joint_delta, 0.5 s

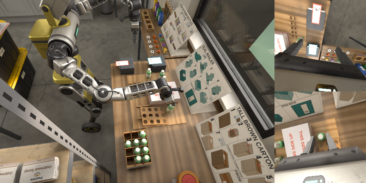R joints 71 40 -63 55 -114 64 8, 668 -358 155, 49 3 -87, 6 -100 0, 38. L joints 104 28 -90 92 -77 96 -116, 456 97 294, 0 0 -100, 0 100 0, 110. Torso joints 446. Base. Camera 388 -794 948, 7 54 -84, 100 -7 4

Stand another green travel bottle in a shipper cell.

R496490498487497482491503 B500500500
